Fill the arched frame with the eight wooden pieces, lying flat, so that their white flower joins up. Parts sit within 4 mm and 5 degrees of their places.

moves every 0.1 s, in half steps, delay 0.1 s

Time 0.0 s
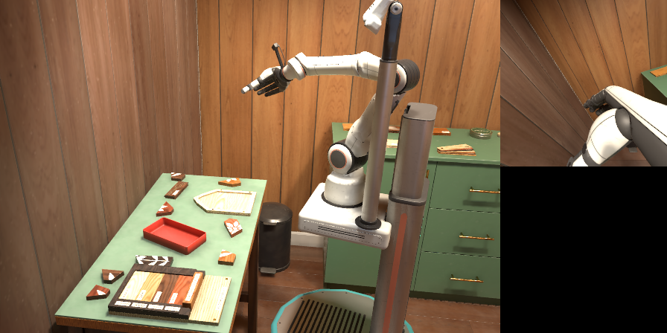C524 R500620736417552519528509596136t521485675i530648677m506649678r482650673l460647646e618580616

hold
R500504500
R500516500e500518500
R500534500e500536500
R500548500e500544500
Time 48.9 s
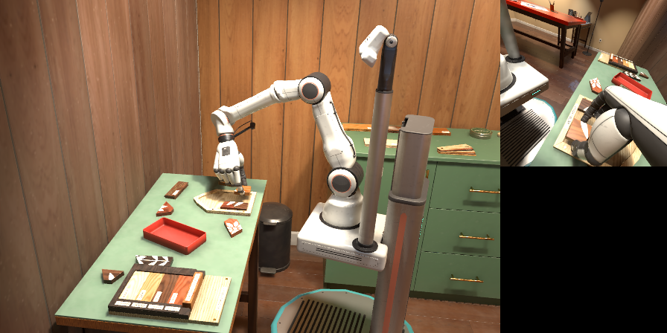C524 R493706670532595505487510401027t521533677i521598678m509564589r485560579l469560572e558601660

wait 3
R503500498
hold
R502498499
Rt500512497i502488498
hold
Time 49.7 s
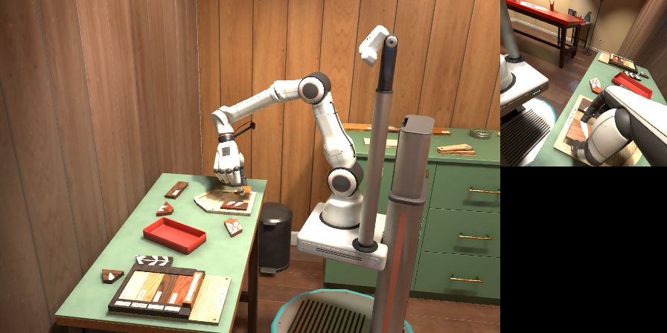C524 R493706669532595505487510401027t521533677i521598678m509564589r485560579l469560572e558601660

hold
hold
hold
hold
R503504500498500501500
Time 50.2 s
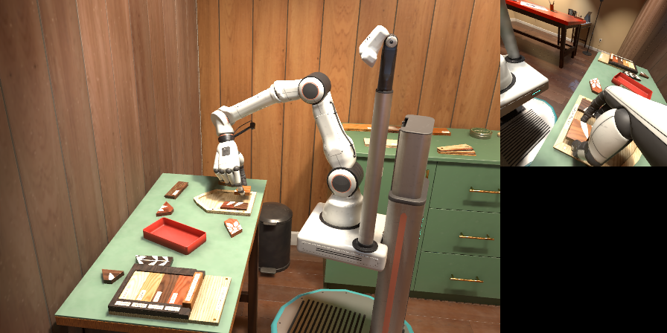C524 R493706669532595505487510401027t521533676i522598678m509564589r485560579l469560572e558601660

R503510500497502500500
R503514500
R501516502
R501516502
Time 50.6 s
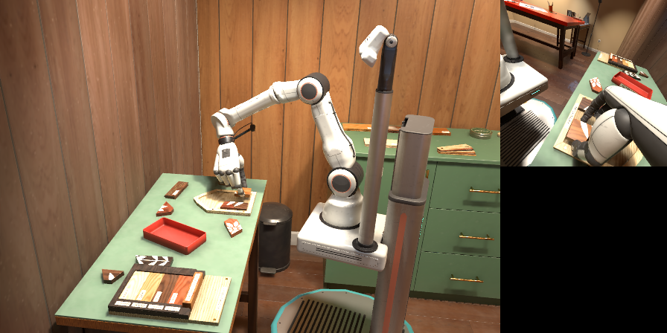C524 R493709669533594503486508401027t521533676i522598678m509564589r485560579l469560572e557601661

R503512500
R504506499
R506502501
R507500503500500503500
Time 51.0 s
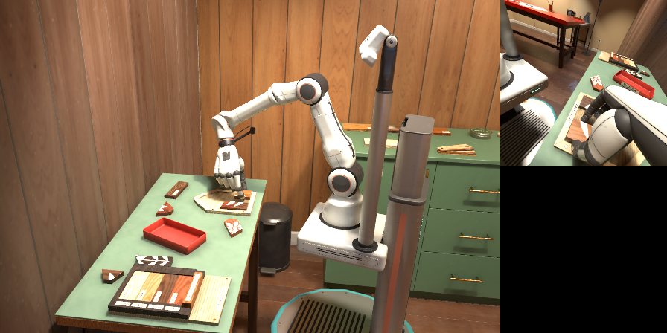C524 R494711669533594504486509401027t521533676i522598678m509564589r485560579l469560572e556602661

R508498501
hold
hold
Rt502512498i501488497
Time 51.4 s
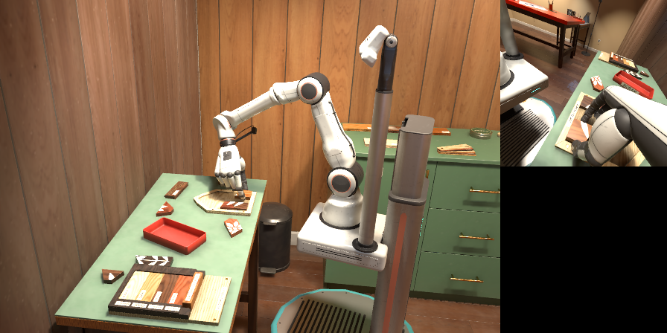C524 R494711669531595503486508401027t521533676i522598678m509564589r485560579l469560572e557601661

hold
Rt502509498i501491498
Rt501503500i501497500
R503500500t500499500i501501500
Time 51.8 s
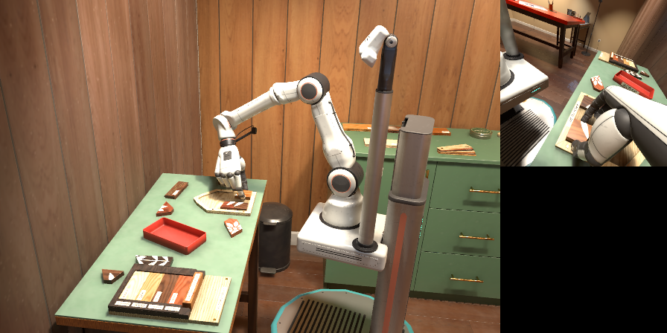C524 R494711669532595503486508401028t521532676i521599678m509564589r485560579l469560572e557601661

Rt500499500
Rt500498500i500502500
Rt500498500i500502500
Rt500495500i500506500m500499503r500499502l500499502
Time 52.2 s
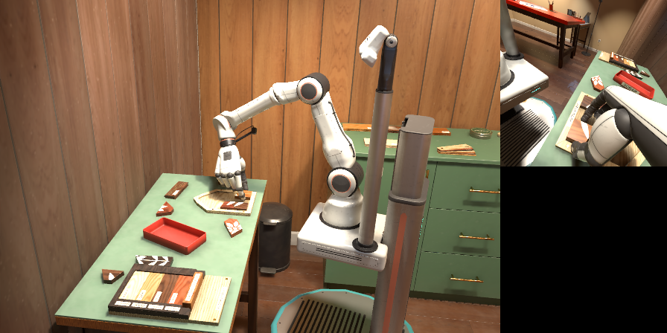C524 R494712669532595503486508401031t521530676i522601678m509564589r485560579l469560572e557602661

Rt501497500m500499508r501496504l500500504
Rm500497510r500498508l501497507
Rm499499510r500499506l502496506
Rm499500508r500500504l501498506
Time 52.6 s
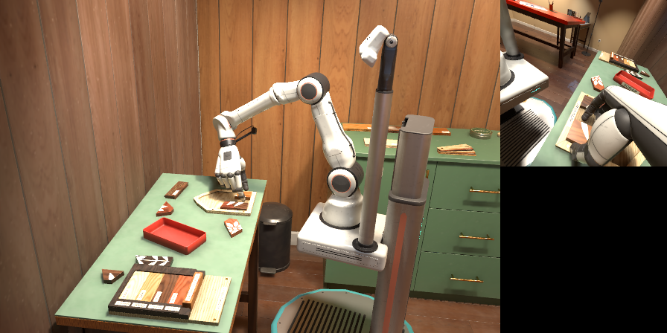C524 R494712669532595503486508401035t521527676i522606678m509561598r486557586l469557578e557602661

R502498503r500500503l501498504
R503498508m500500503r500500503l500500503
R504498512r500500503l501500502
R504498512i499500500r500500503
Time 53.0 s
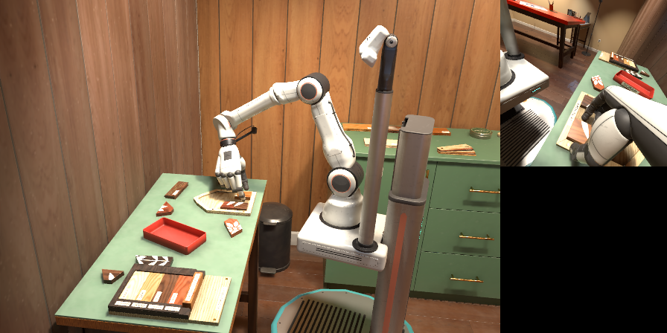C524 R495711671532595503486508401036t522527676i522607678m509562605r486557590l469555583e557602661

R503500508r500500503
R504500505l500500501
hold
Ri500499500
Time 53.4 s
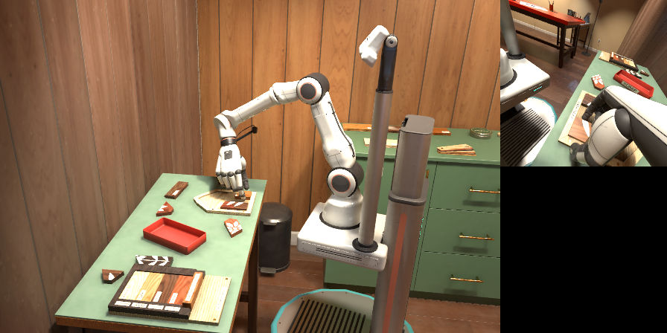C524 R495712672532595503486508401036t522527676i521607678m509561605r486557593l470555585e557602662

R501498494
R500498490
R500498490
hold
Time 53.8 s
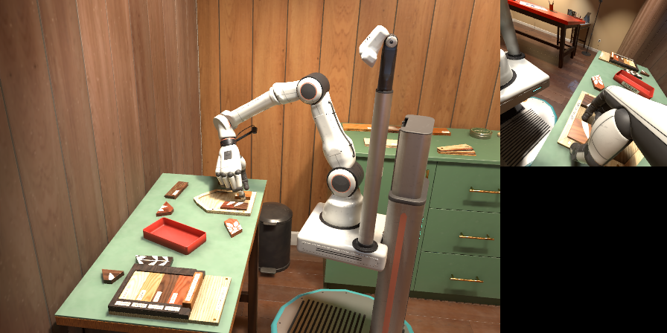C524 R495711671532595503486508401036t522527676i521607678m509561605r486557594l470555585e557602661

R503500500500500500500
hold
hold
R502498499
R502496499
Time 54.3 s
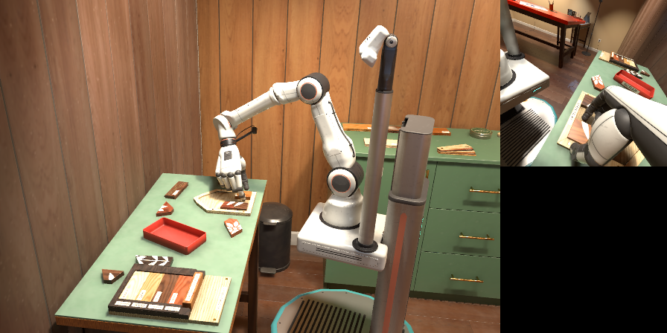C524 R495712671532595503486508401036t522527676i521607678m509561605r486557594l470555585e557602661

R502482499
R501470502
R501466502
R503470500
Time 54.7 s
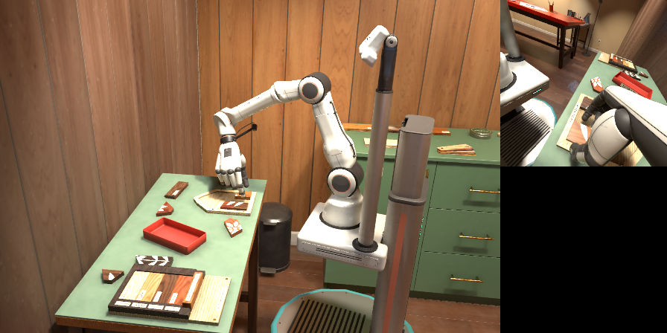C524 R495707671532595503486508401036t522527676i521607678m509561605r486557594l470555585e558601661

R502476499
R502484499
R502492499
hold
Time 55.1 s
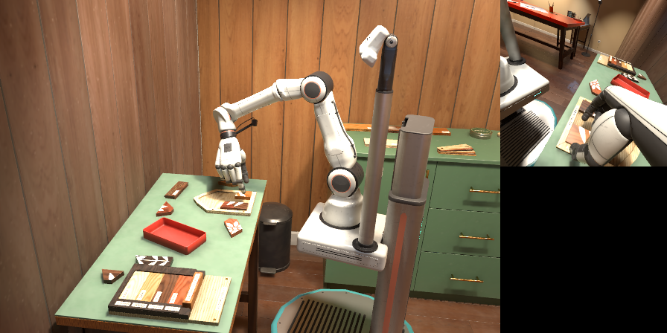C524 R495703670532595503486508401036t522527676i521607678m509561605r486557594l470555585e560600660

hold
hold
B499503500
B496511500
B492523500
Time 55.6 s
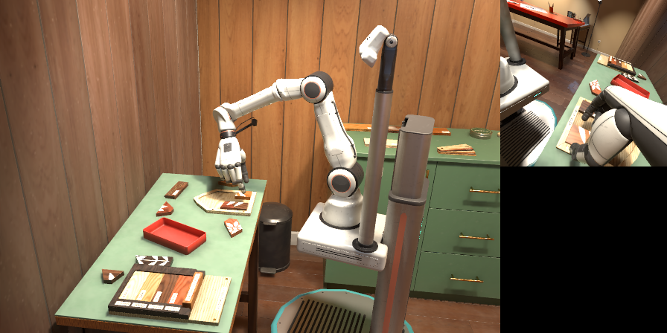C524 R495703670532595503486508401036t522527676i521607678m509561605r486557594l470555585e559600658

B489536500
R502498496 B486545500
B483552500
B481558499
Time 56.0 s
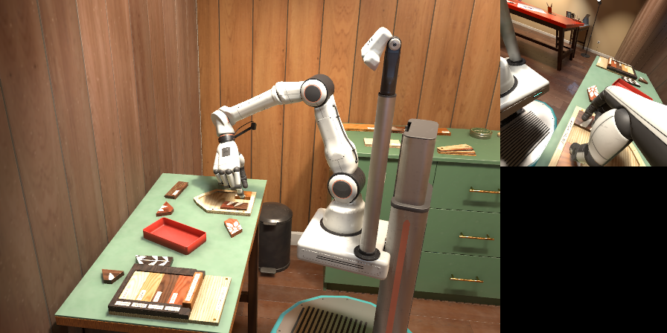C524 R493703656532595503486508401036t522527676i521607678m509561605r486557594l470555585e558600645

B481561499
B481560500
B482557500
B483551500
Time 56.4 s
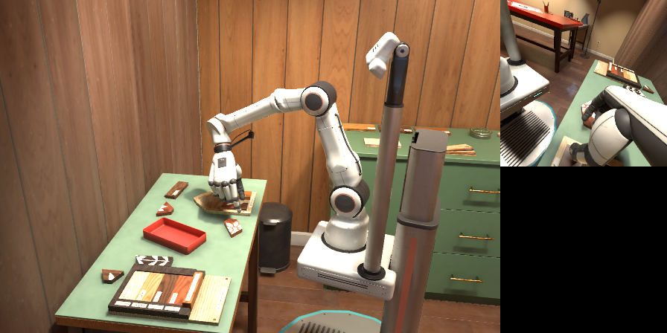C524 R491703625532595503486508401036t522527676i521607678m509561605r486557594l470555585e555600612

B486543500
B490532500
B493521500
B497510500
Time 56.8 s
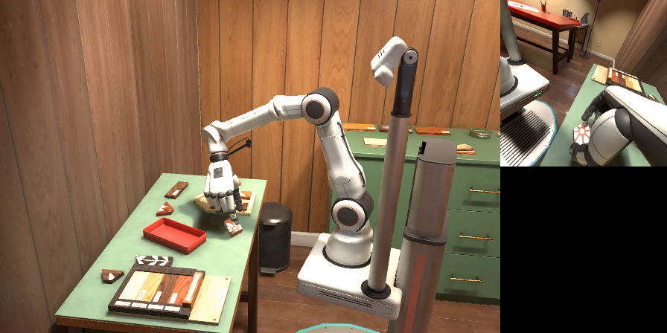C524 R489703607532595504486509401036t522527676i521607678m509561605r486557594l470555585e554600596

hold
hold
hold
hold
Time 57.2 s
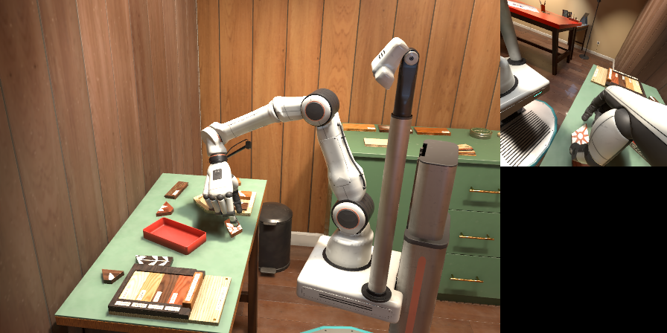C524 R489703607532595503486508401036t522527676i521607678m509561605r486557594l470555585e554600596

R494490495500508500500t500497500i500502500
R483482487500520500500t500496500i500504500
R464486474498538501500i500503500
R449494460497554500500
